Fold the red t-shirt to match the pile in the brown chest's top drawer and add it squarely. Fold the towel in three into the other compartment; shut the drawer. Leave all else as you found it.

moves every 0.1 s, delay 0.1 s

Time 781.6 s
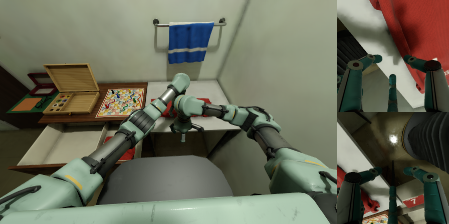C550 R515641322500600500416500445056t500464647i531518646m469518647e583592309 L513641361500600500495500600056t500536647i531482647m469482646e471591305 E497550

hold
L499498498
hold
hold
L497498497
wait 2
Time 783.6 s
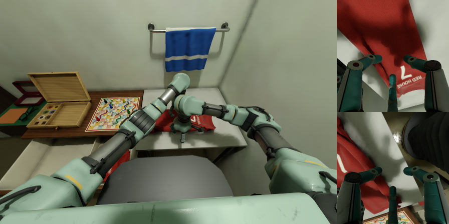C550 R515641322500600500416500445056t500464647i531518646m469518647e584591311 L513641361500600500495500600056t500536647i531482647m469482646e471592306 E497550

B532493500
B523495500
B513497500
hold
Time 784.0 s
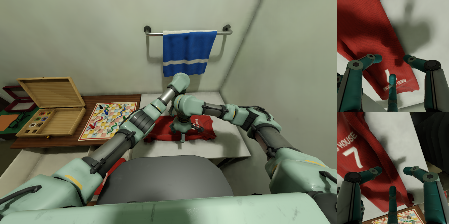C551 R515641321500600499416500445056t500464647i531518646m469518647e583591308 L513641360500600500495500600056t500536647i531482647m469482646e471592304 E497550

hold
L498497496
hold
hold
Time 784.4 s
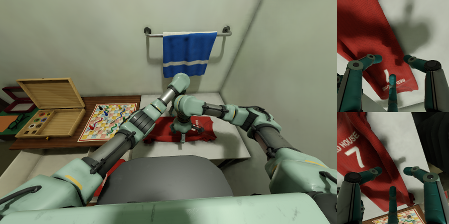C550 R515640322500600500416500445056t500464647i531518646m469518647e583591310 L513640361500600500495500600056t500536647i531482647m469482646e471592306 E497550

hold
hold
hold
hold
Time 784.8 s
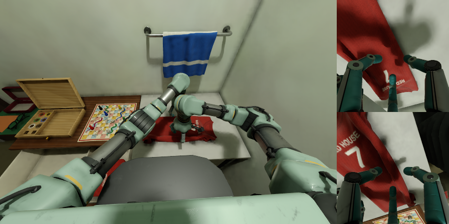C550 R515641322500600500416500445056t500464647i531518646m469518647e583591309 L513641361500600500495500600056t500536647i531482647m469482646e471592305 E497550

hold
hold
hold
hold
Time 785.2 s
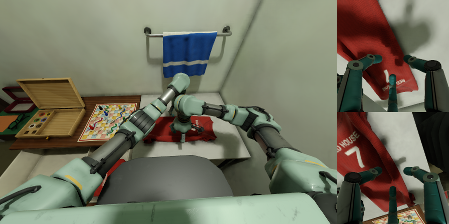C550 R515641322500600500416500445056t500464647i531518646m469518647e583591309 L513641361500600500495500600056t500536647i531482647m469482646e471592305 E497550

hold
Lt500484501
Lt500479498
Lt500470488
